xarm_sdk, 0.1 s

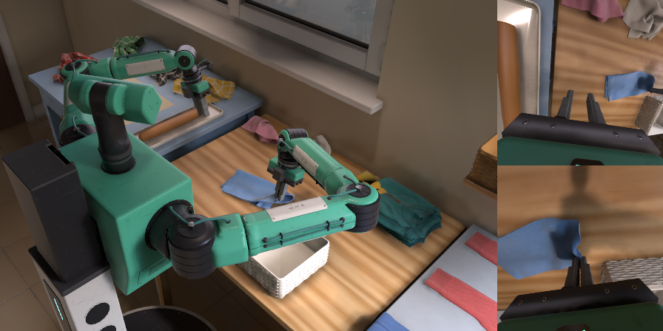R 537 -78 60, -21 3 -98, 5 -100 -4, 4. L 558 326 184, 8 -26 -96, -3 -96 26, 26. Base. Camera -336 -861 1114, 54 57 -62, 73 -69 0
right.set_servo_cartesian([537.2, -78.1, 60.2, -177.8, 12.3, 3.3])
right.set_gripper_position(30)
left.set_servo_cartesian([557.8, 326.4, 184.5, 164.7, -4.9, -0.6])
left.set_gripper_position(204)
base.move(0.0, 0.0, 0.0)

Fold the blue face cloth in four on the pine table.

right.set_servo_cartesian([549.5, -73.9, 76.4, -177.9, 12.3, 3.3])
right.set_gripper_position(24)
left.set_servo_cartesian([557.8, 326.4, 184.2, 164.7, -4.9, -0.6])
